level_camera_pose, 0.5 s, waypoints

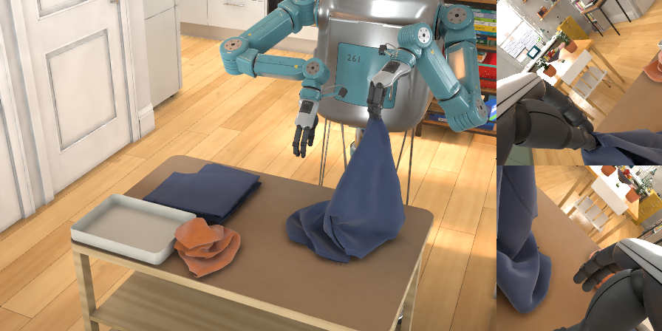R 167 826 1654, 0 100 0, -42 0 -91, 60, tips 15 9 124, 21 84 125, 4 84 126. L 333 659 1521, -12 98 -15, 63 19 76, 0, tips 15 -44 126, 22 -58 126, 4 -54 126. Base. Camera 1829, 0 47 88, 100 0 0
R542707664500600500458500409060t500500500i500500500m500500500 L583665630488598485563519576000t500500500i500500500m500500500 B500500500

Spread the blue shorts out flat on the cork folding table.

R542707663500600499458499409059i500501500m500500499 L583647628488598485563519575000t501484494i499510496m500506497
